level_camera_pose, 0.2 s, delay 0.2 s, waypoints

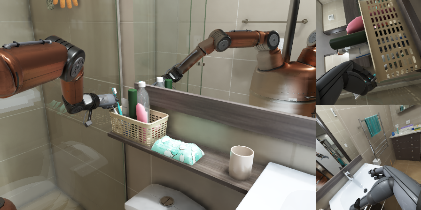R 221 110 111, 20 34 92, 93 22 -28, 81, tips 13 -10 103, 18 89 104, 3 90 105, -11 90 102. L -203 354 1038, 4 52 85, -93 32 -16, 5, tips 13 -30 104, 17 -48 105, 3 -47 105, -11 -45 103. Camera 474, 0 32 95, 100 0 0
R555528278520534592593522472081t500500500i500500500m500500500r500500500 L449589510504552585407532484005t500500500i500500500m500500500r500500500

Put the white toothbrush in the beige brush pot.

R555527278 L450577509504552585407532485000t501488496i500510496m500505499r501502500
